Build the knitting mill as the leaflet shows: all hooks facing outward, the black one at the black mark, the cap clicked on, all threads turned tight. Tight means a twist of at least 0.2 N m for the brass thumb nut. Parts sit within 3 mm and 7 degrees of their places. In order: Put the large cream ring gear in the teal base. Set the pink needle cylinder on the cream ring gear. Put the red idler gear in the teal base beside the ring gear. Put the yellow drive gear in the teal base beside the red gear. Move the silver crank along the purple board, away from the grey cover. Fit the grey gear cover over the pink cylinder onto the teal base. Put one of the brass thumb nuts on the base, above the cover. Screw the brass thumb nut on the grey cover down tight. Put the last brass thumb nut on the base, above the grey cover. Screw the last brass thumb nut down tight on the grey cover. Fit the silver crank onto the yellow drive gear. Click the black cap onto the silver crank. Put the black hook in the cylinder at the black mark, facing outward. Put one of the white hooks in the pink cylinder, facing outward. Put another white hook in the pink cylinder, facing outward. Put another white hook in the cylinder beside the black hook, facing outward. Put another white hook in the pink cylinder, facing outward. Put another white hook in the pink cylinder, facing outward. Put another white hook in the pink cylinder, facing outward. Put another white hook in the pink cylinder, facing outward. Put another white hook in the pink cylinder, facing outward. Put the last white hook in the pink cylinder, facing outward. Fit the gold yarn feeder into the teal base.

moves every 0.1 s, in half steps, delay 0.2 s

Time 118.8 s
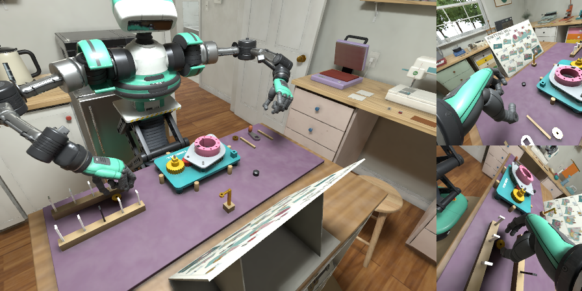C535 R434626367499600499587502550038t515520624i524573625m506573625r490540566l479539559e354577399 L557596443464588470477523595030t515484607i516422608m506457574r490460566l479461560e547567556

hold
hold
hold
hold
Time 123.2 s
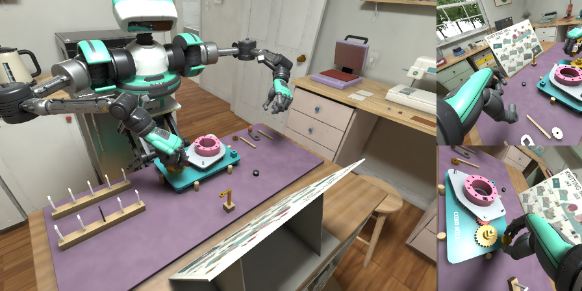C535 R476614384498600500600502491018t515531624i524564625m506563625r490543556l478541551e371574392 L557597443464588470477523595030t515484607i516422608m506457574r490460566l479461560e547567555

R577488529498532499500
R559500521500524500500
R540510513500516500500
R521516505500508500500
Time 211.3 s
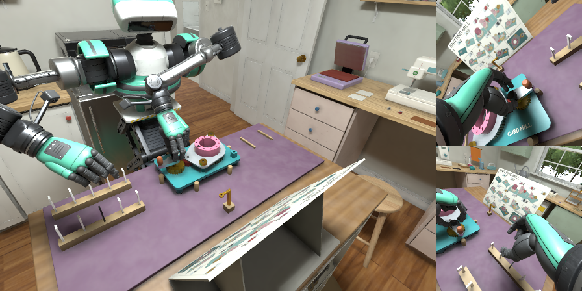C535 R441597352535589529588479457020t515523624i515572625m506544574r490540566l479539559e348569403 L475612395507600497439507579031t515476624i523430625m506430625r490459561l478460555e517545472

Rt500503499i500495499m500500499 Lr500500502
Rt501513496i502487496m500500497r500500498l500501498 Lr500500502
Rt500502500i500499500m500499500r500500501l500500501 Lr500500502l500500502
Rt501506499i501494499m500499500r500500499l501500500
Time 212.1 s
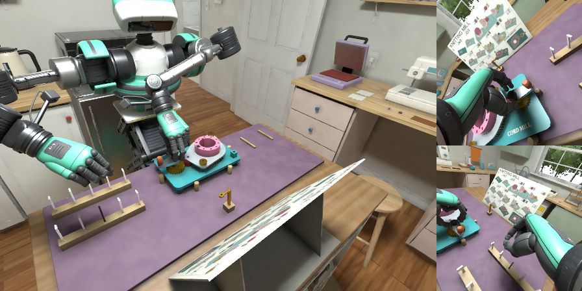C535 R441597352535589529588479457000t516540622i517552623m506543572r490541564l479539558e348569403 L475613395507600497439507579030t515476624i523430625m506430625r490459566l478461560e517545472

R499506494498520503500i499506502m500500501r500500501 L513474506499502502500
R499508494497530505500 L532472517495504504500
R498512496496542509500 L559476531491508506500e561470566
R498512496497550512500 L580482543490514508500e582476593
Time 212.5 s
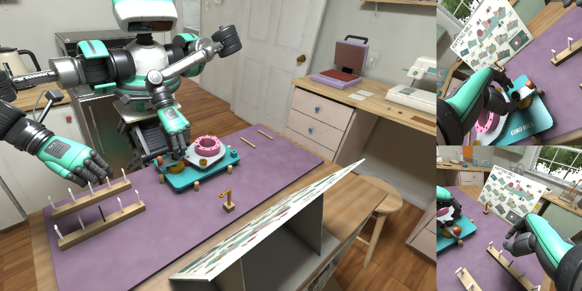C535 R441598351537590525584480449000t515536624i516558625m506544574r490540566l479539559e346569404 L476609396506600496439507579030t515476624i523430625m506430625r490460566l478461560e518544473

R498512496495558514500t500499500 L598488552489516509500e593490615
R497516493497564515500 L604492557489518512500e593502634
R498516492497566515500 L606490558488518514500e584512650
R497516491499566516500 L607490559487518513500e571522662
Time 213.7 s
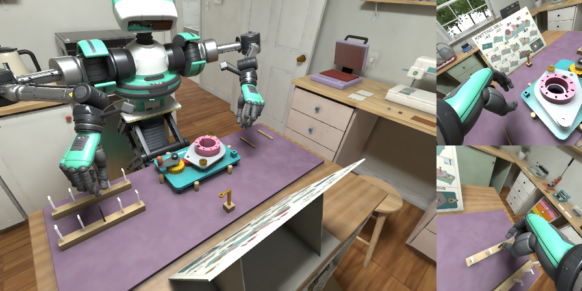C535 R437605347513599490477493403003t515534625i516559625m506544574r490540566l479539559e355567398 L534599430478594473466519592030t515476624i523431625m506430625r490460566l478461560e550557543

R497518486515566510500 L583494542492514512500
R496518488516560509500 L567496534495512511500
R498520489513548506500 L550496522497510508500
R500526490509536504500 L533498513
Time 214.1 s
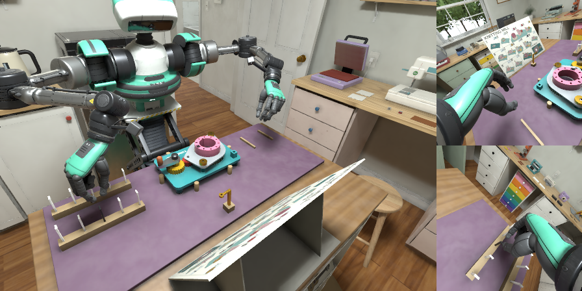C535 R435608345503600495437498423003t515534625i516559625m506544574r490540566l479539559e370565392 L552597440467590470474522594030t515476624i523431625m506430625r490460566l478461560e547563555

R500530493506522502500 L518500505499504502500
R501526496
R501516496502502501500
R502510497
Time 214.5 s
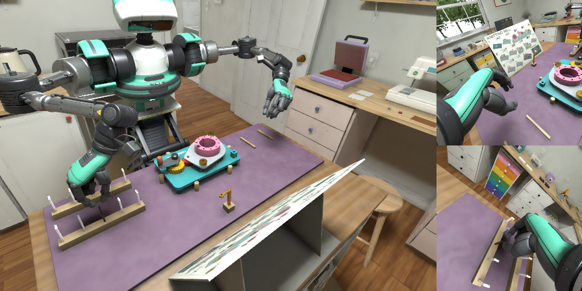C535 R435612344500600500421501439003t515534625i516559625m506544574r490540566l479539559e379566390 L557596443464588470478523595030t515476624i523431625m506430625r490460566l478461560e547565556

L504504498
hold
hold
hold
hold
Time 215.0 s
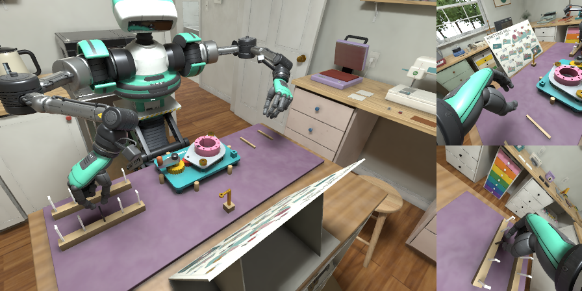C535 R434614344500600501421500439003t515534625i516559625m506544574r490540566l479539559e379567390 L557596443464588470478523595030t515476624i523431625m506430625r490460566l478461560e547565556

L504504498
L507504497
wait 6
R503510495
R503516495500498500500
R503522495500496500500
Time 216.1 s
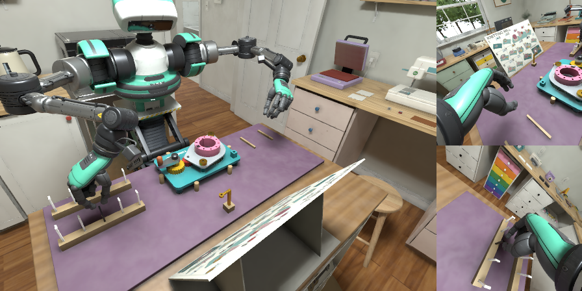C535 R434614344500600501421500439003t515534625i516559625m506544574r490540566l479539559e379567390 L557597443464588470478523595030t515476624i523431625m506430625r490460566l478461560e547565556

R502524497
R502522497
R502518497
hold
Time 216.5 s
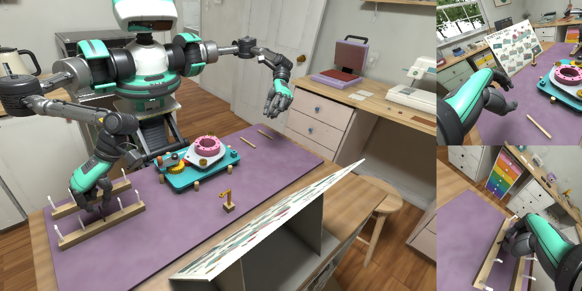C535 R434618344500600500422500437003t515534625i516559625m506544574r490540566l479539559e379568390 L557597443464588470478523595030t515476624i523431625m506430625r490460566l478461560e547565556

hold
hold
Rt500504500i500498500
Rt500506500i500496500
Ri500496500
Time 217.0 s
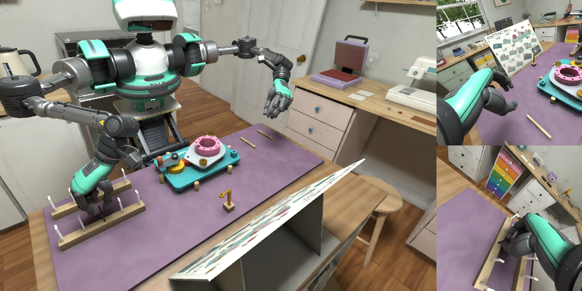C535 R434619344500600500422500437003t515534625i516559625m506544574r490540566l479539559e379569390 L557597443464588470478523595030t515476624i523431625m506430625r490460566l478461560e547565556

Rt500506500i500495500
Rt500505500i501495500
Rt501504499i501497499
Rt501508497i501493497m500500497r500500497l500500498
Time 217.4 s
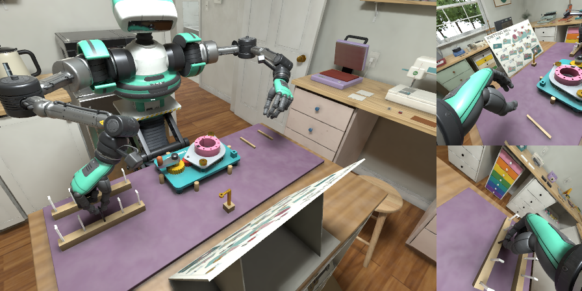C535 R434619344500600500422500437000t515539625i516556626m506544574r490540566l479539559e379569390 L557597443464588470478523595030t515476624i523431625m506430625r490460566l478461560e547565556

hold
Rt501509497i501491497m500500497r500500497l501500497
Rm500500497r500500497
R503498495m500500497r500500497l501501498
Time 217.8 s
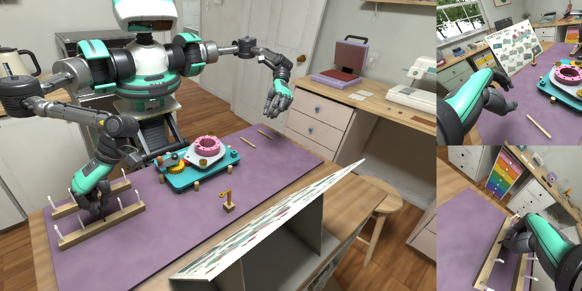C535 R434619344500600500422500437000t515541625i516555626m506544572r490540564l479539558e379569390 L557597443464588470478523595030t515476624i523431625m506430625r490460566l478461560e547565556

R503488495m500500497r500500497l500500498
R505470496500498500500
R506452499m500500497r500501497l500500498e474472506
R513436509500492500500e473464508
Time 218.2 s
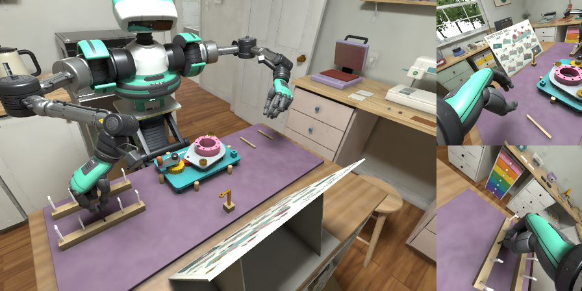C535 R435617344500600500422500437000t515541625i516555626m506544568r490540561l479540555e379568390 L557597443464588470478523595030t515476624i523431625m506430625r490460566l478461560e547565556

R527424524500482500500e480450508
R544424542499472502500m500501498r499501499l500501499e480436511
R555438557499462502500e483430515 Le489510526
R566456570499454502500e485444514
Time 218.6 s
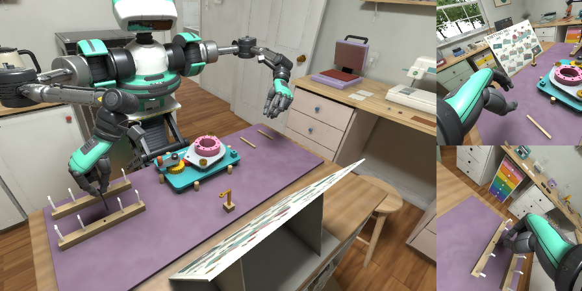C535 R438603347500600500428500431000t515541625i516555626m506544566r490541558l479540553e379562390 L557597443464588470478523595030t515476624i523431625m506430625r490460566l478461560e547564556

R574474580499448502500
R578488585500444500500
R579492586500444500500
R579490583498444499500e508478506
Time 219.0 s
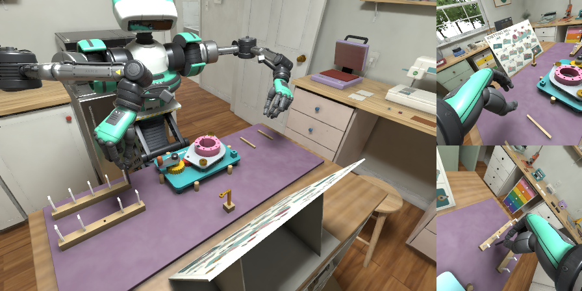C535 R451595362499600498454498411000t515541625i516555626m506545564r490542558l478541553e381552392 L557597443464588470478523595030t515476624i523431625m506430625r490460566l478461560e547565556

R580490584498444499500
R579490586499444497500
R579490586499444497500
R578494585499444497500e523480506
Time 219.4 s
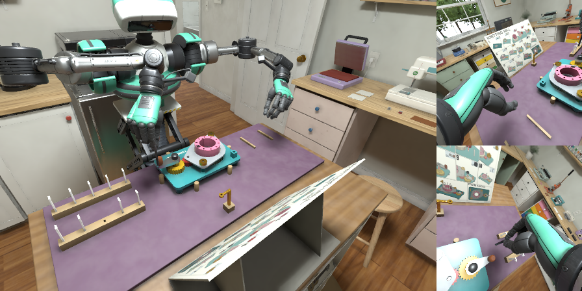C535 R467592379500600497491497400000t515541625i516555626m506545564r490542558l478541553e386550392 L557597443464588470478523595030t515476624i523431625m506430625r490460566l478461560e547565555

R579498586499444497500e527478506
R576502581501446498500
R566504570501452498500e528498502
R551510552502464497500e520508499
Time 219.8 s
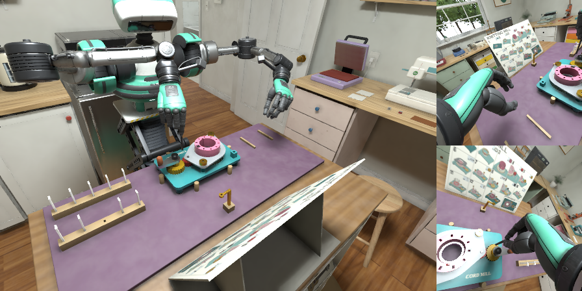C535 R482591397502600496530495405000t515541625i516555626m506545564r490542558l478541553e394547392 L557597443464588470478523595030t515476624i523431625m506430625r490460566l478461560e547565556

R537514535502474497500e510504500
R522520520501484498500
R512518508
R506518502
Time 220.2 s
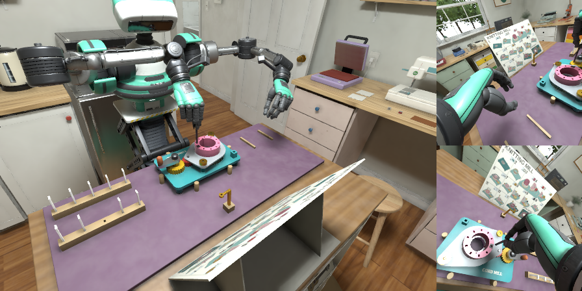C535 R491592407504600497551496414000t515541625i516555626m506545564r490542558l478541553e400549392 L557597443464588470478523595030t515476624i523431625m506430625r490460566l478461560e547565556

R504512498501500498500
hold
hold
hold
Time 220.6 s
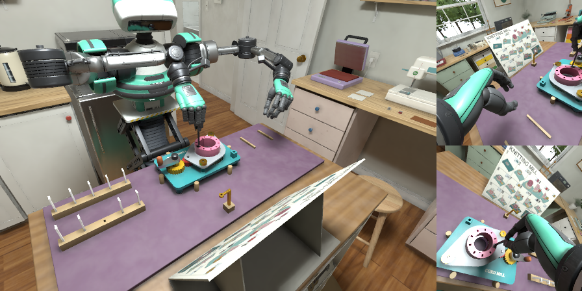C535 R492595408505600497553495415000t515541625i516555626m506545564r490542558l478541553e401550392 L557597443464588470478523595030t515476624i523431625m506430625r490460566l478461560e547565556

hold
hold
hold
R503502499
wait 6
R504504498499500502500
R503506499
R504508501499500504500
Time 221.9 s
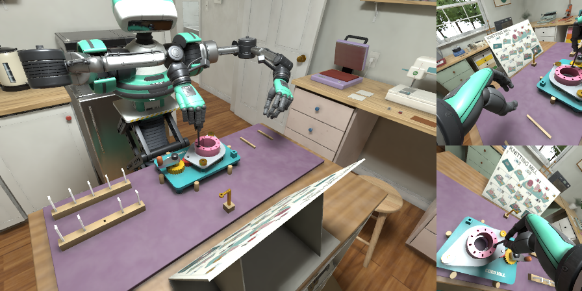C535 R492595408505600497553495415000t515541625i516555626m506545564r490542558l478541553e401551392 L557597443464588470478523595030t515476624i523431625m506430625r490460566l478461560e547565556

R504508501499498504500
hold
R502506497
R502508497
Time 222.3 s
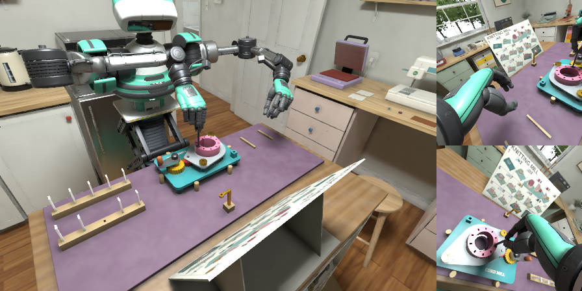C535 R492596409502600496554496416000t515541625i516555626m506545564r490542558l478541553e402550392 L557597443464588470478523595030t515476624i523431625m506430625r490460566l478461560e547565556

R501508498
R503510499
R503512499
R504512498
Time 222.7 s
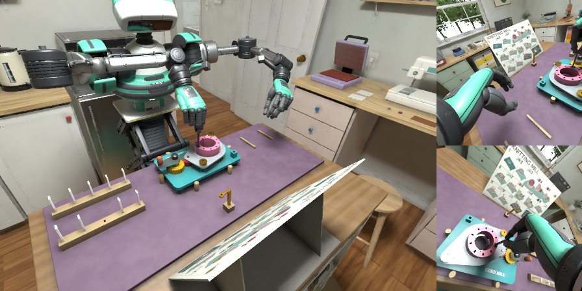C535 R492597409502600496554496416000t515541625i516555626m506545564r490542558l478541553e402551392 L557597443464588470478523595030t515476624i523431625m506430625r490460566l478461560e547565556

R502506497
hold
hold
hold
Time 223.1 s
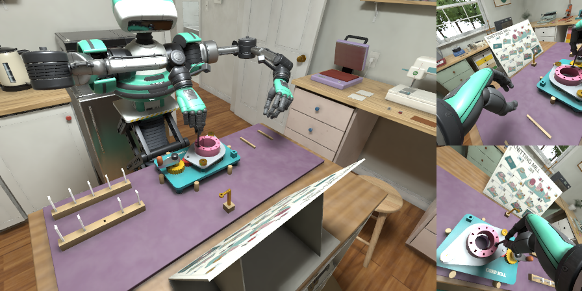C535 R492598408502600496554496416000t515541625i516555626m506545564r490542558l478541553e402551392 L557597443464588470478523595030t515476624i523431625m506430625r490460566l478461560e547565556

R503510499
R503518499
R503528499
R502530497
R502526497
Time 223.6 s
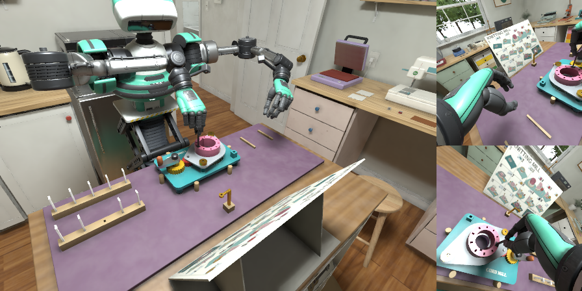C535 R492599409502600496554496416000t515541625i516555626m506545564r490542558l478541553e402552392 L557597443464588470478523595030t515476624i523431625m506430625r490460566l478461560e547565556

R502518497
R503510499
R503506499
hold
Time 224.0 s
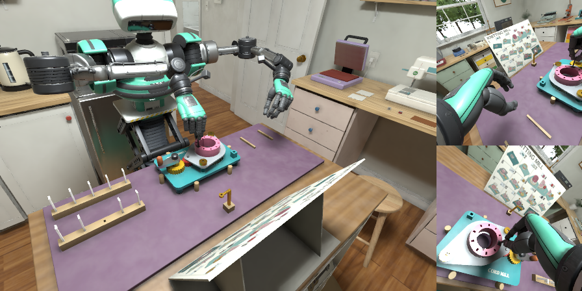C535 R492604408502600496554496416000t515541625i516555626m506545564r490542558l478541553e403554391 L557597443464588470478523595030t515476624i523431625m506430625r490460566l478461560e547565556

hold
Rt501504499i501496499
Rt500499500i500499500
Ri500501500
Rt500498500i500502500
Rt500498500i500503500
Rt500497500i499503500
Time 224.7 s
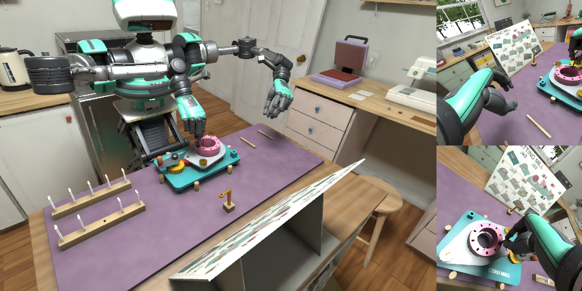C535 R492604409502600496554496416000t515539625i516556626m506545564r490542558l478541553e403554391 L557597443464588470478523595030t515476624i523431625m506430625r490460566l478461560e547565556

Rt500495500i499504500m500500502r500500502l500500502
Ri499502500m500497504l500500503
Ri500501500m500498505r500499506
Rt500499500m500500503l500500503
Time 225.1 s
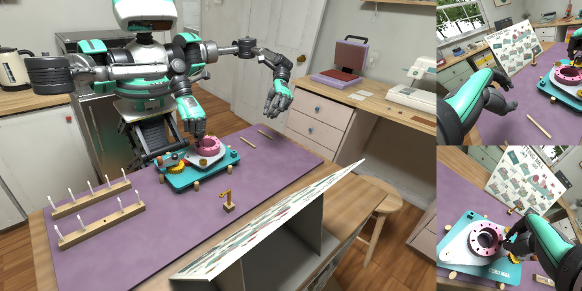C535 R492604409502600496554496416002t515535625i516559626m506545565r490541559l478541554e403554391 L557597443464588470478523595030t515476624i523431625m506430625r490460566l478461560e547565556

R504496498m500500502r500499505
R502486497m500500502r500500502
R496474495500494500500m500500502r500500502l500500501
R484466489500484500500m500500502e452478499
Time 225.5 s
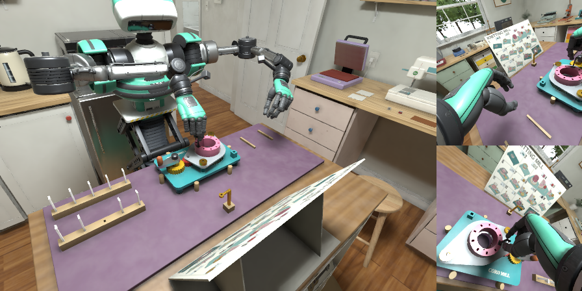C535 R492603409502600496554496416003t515533625i516560626m507543570r490540565l478541557e403554391 L557597443464588470478523595030t515476624i523431625m506430625r490460566l478461560e547565556

R464474478502466501500m500500502e416490496
R443492466502450501500m500500502l501499501e376508497
R427512457501436503500m500500502
R421518456502430504500
